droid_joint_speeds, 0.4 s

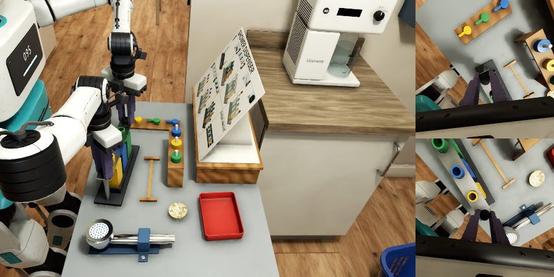R joints 107 39 -107 130 -84 77 45, 321 -130 955, 0 0 -100, 68 -73 0, 25. L joints 101 34 -102 121 96 -81 -32, 356 105 953, 0 0 -100, 89 -45 -1, 23. Torso joints 385. Base. Camera 481 -769 1638, 13 75 -65, 99 -8 10

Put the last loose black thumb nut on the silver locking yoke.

[0.07, -0.01, -0.08, -0.01, 0.03, -0.07, 2.10, 0.89, -0.08, -0.03, 0.09, -0.04, -0.05, -0.06, -2.11, 0.89, 0.000, 0.000, 0.000, 0.000]
